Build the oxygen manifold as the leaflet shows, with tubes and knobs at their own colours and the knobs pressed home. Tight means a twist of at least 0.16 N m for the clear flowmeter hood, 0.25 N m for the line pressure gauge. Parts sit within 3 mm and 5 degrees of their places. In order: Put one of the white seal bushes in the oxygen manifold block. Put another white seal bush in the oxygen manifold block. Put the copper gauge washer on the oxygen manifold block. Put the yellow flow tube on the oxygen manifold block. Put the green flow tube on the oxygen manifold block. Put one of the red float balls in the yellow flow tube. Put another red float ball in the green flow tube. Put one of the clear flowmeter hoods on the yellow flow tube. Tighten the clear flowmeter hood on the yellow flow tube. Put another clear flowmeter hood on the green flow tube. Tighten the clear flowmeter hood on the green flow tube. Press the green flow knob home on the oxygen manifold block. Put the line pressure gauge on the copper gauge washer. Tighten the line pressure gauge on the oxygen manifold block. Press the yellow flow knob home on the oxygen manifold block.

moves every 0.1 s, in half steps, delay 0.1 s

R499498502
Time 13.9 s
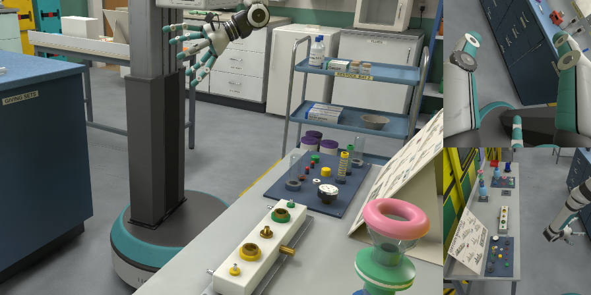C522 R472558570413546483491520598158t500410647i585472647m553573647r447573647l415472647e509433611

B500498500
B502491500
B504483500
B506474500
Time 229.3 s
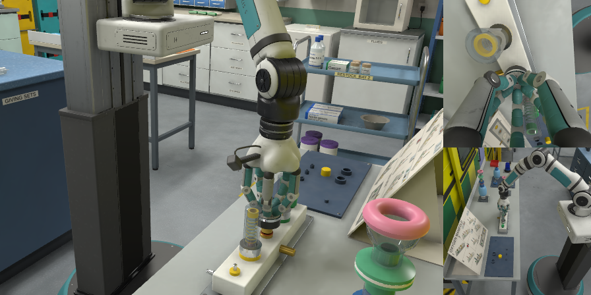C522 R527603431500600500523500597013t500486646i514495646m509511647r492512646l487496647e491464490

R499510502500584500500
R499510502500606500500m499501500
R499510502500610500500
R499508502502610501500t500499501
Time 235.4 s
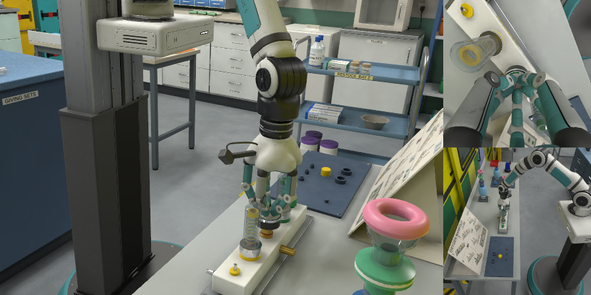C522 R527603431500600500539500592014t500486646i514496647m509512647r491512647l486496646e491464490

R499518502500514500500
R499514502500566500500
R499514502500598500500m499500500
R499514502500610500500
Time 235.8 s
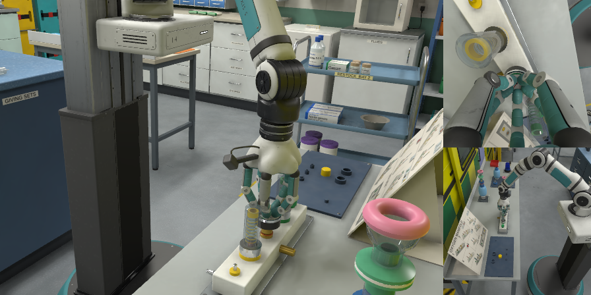C522 R527604431500600500542500591013t500486646i514495646m509512646r492512646l486496646e492466489

R499514502500612500500
R499514502500612500500
R499514502500610500500t500499501m498500501l500500501
R496514502500610500500
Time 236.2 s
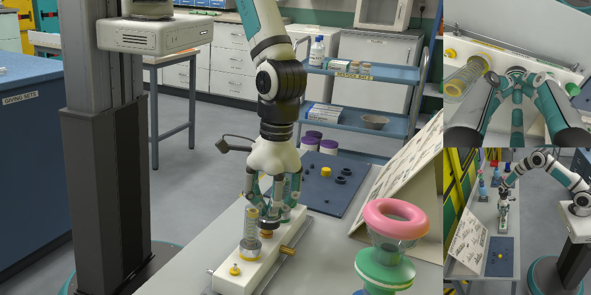C522 R527604431500600500595500532013t500486646i514495646m509511646r492512646l486496646e492466489

R496514502500610500500
R496514502502612501500m498501500r499500500
R496514502502612501500
R496514502500610500500
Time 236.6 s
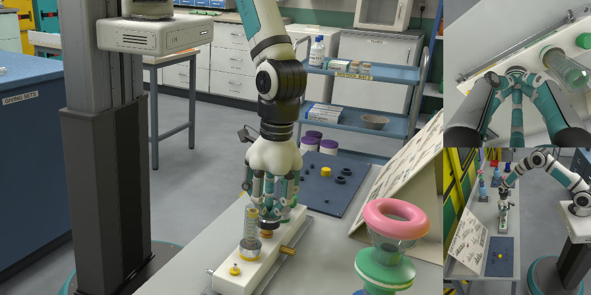C522 R527604431500600500589500454013t500486647i514495647m509511647r492512647l486496647e492466489

R497514505500610500500
R498514503500608500500
R498514503500606500500
R498514503500606500500m498502500l500499500
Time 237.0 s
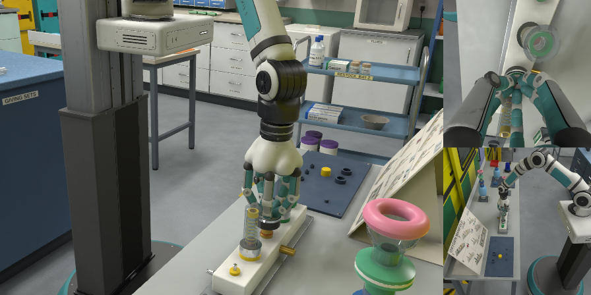C522 R527604431500600500530500404012t500486646i514496646m508511646r491512646l487496647e492466489

R498514503500606500500
R498514503501606498500t500498500
R498514503501606498500t500497501m500501501r500500501l500498501
R498512503500606500500
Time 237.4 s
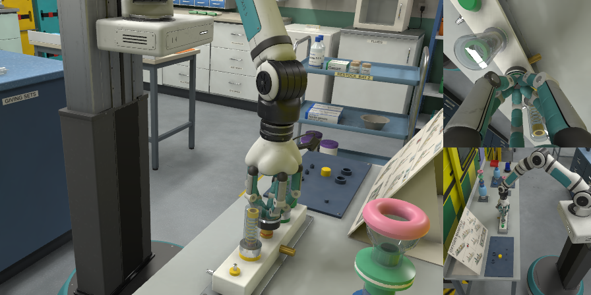C522 R527604431500600500455500411012t500486646i514496646m507512646r491512646l486496646e492466489

R498512503500606500500m501501501
R499514504500604500500
R499514504500604500500m501502501
R499514504500606500500m501502501l499497501
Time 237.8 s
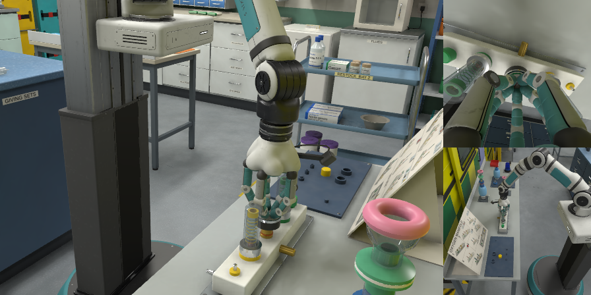C522 R527604431500600500406500467012t500485646i514495646m507511646r492511646l487496646e492466489

R500514503500606500500m501502501
R499514502500606500500i501501501
R499514504500604500500r496500501l498497501
R499514504500572500500m499504501
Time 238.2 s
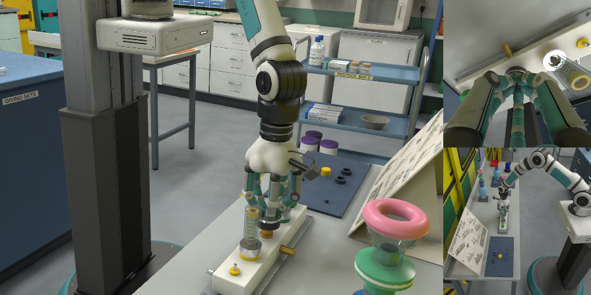C522 R527604431500600500409500541012t500486646i513495646m510510646r494512646l487496646e492466489

R499514504501532498500r495500501l497497501
Rt500498502m498505501
Ri503502501r495500501
R498512506502502501500
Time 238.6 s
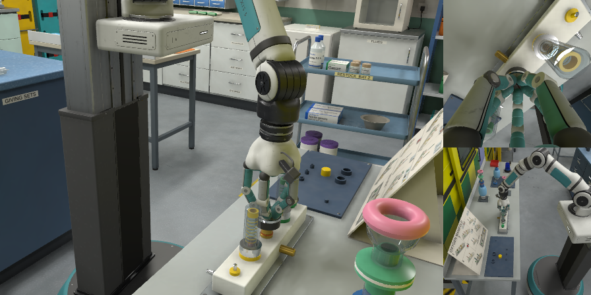C522 R527604431500600499426501568013t500486646i512495646m510511646r493512646l487495646e492466489

R495498507m498504501
R495480507502498501500t500496501i504501501m499504501r496501501l497498501
R498476503500468500500t500493500i505498500m503503500r498504500l496499500
R499482502500430500500t500500499i500499500m501498500r502501500l501502500
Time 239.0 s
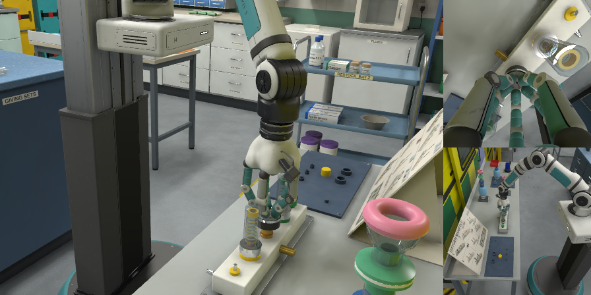C522 R527603431500600500426500567017t500484648i515497647m507515647r489512647l485493647e491464490

R498494503500440500500t500499500i502498500m503500500r501503500l498501500
R499498502500474500500t500497500i504498500m504503500r498504500l496500500
Rt500492500i508497500m506506500r495507500l492498500
Rt500490500i510496500m507508500r494509500l490497500
